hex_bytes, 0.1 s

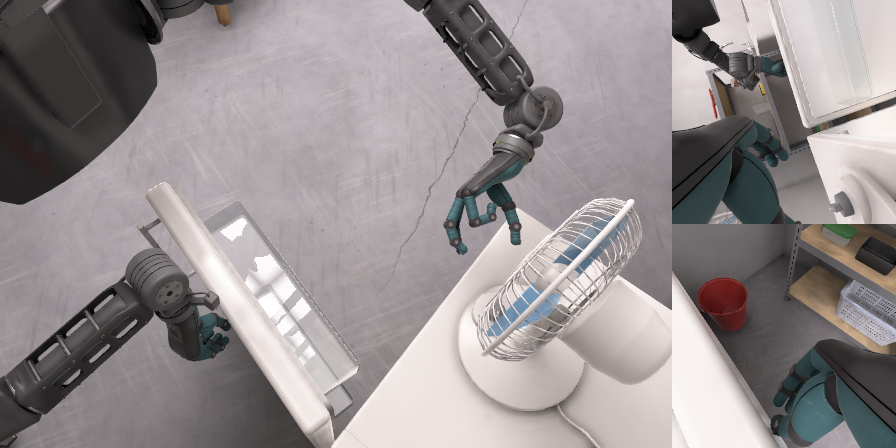R -213 1017 240, 43 85 31, -34 47 -81, 9, tips 15 36 123, 21 59 125, 4 60 125, -12 60 122. L 237 844 347, 15 34 -93, 99 1 17, 74, tips 15 -2 124, 24 -90 125, 7 -92 125, -10 -40 66. Camera 1810, -1 91 41, 100 1 0

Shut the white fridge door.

86375B8797DF828769D337FB7ED8058008008008008008008008008007FB7FA7F48008008003CB800800800800800800800800800800800800
